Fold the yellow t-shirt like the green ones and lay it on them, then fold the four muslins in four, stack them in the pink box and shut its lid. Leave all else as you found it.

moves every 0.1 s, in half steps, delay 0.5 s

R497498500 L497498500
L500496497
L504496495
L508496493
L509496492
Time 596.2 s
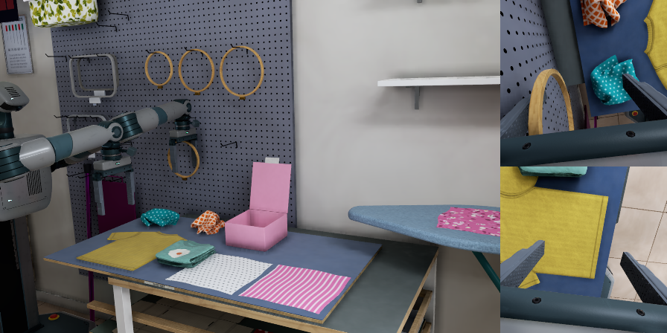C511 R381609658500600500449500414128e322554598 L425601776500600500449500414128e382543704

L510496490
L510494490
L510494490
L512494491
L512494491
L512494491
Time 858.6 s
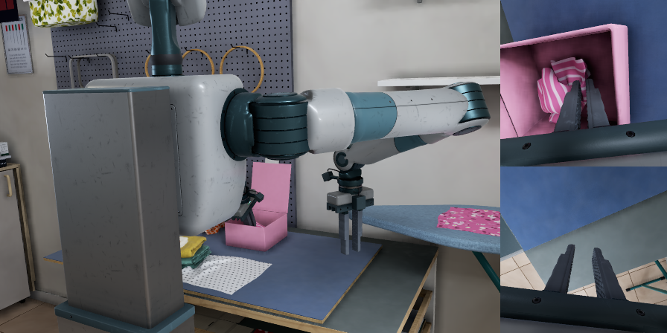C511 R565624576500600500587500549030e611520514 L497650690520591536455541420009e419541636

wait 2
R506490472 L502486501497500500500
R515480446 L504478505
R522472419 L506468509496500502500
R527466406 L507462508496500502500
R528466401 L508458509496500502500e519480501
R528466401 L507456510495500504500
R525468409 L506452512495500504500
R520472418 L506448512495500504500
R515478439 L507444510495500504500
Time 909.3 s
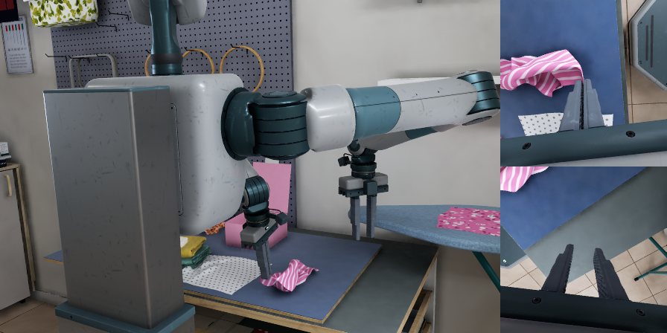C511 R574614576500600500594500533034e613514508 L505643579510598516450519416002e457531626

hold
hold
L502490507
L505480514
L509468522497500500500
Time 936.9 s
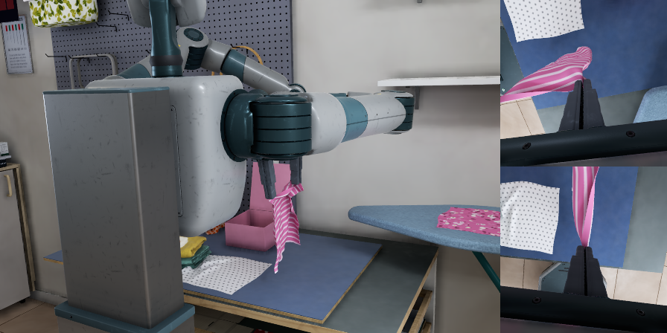C511 R512584582512597519586500449001e585524550 L533584618500600500554500584002e456478617

R545500473498500499500 L543498475e543514479
R546500472 L547500473e548516476
R550502470 L550502470
R554502468 L554504468
R558504465 L555504466
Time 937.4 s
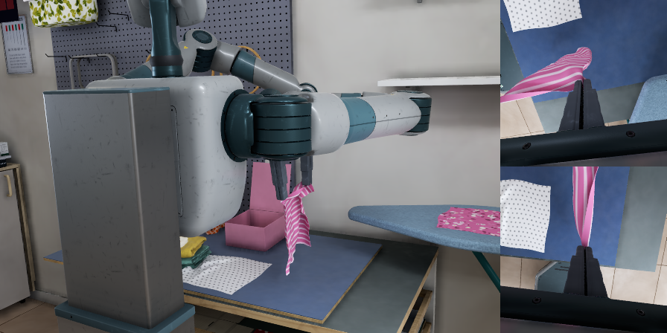C511 R519584578511598519586500449001e593524542 L540584614500600500554500584002e463481614

R558506465 L557504467
R558508465 L558506465
R554508468 L555508466
R553510469 L551510468
R546512472 L546510472e546530464
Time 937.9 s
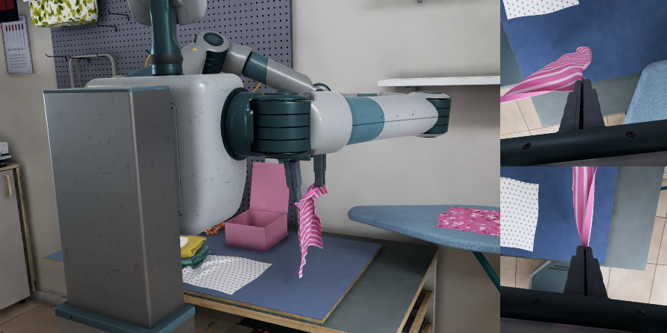C511 R529585573511598518586500449001e600524532 L550584609499600500554500584002e471483609

R541514475 L541512475
R531514481 L533514479
R522518487 L525518483
R510526493 L514524491
R501536496 L504532495
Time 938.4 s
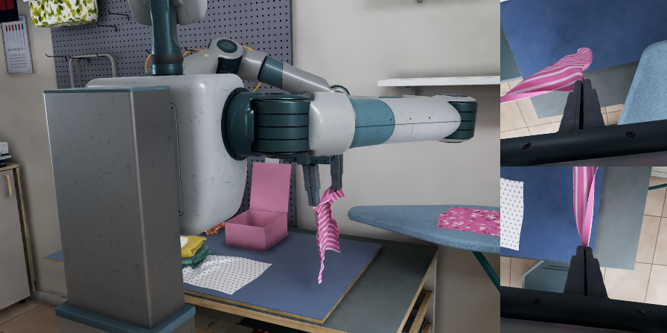C511 R540586567511598518586500449001e609526518 L561586603499600500554500584002e481489603

R494546501 L496542502e502548514
R489550504 L489550504
R482550507500500497500 L482552507500498497500
R476546509498500496500 L478548509498500496500
R469542512498502493500 L472542511496500495500
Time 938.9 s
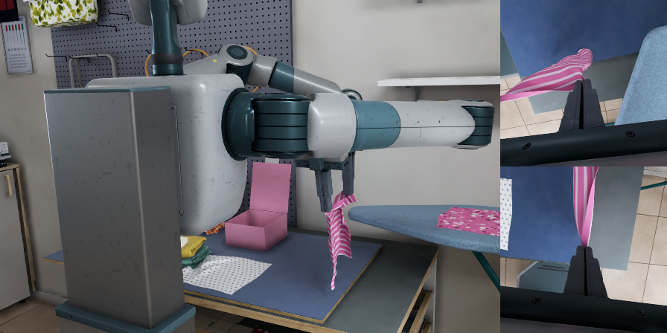C511 R547590563511598518586500449001e612528509 L568589599499600500554500584002e487493598

R464538516496502492500e472524559 L465538514496500495500
R457536518496502492500 L460536518
R453536523496500492500 L454536518498500496500
R452534522495500494500 L453534520498500496500
R452534522496500492500 L453534520496500495500
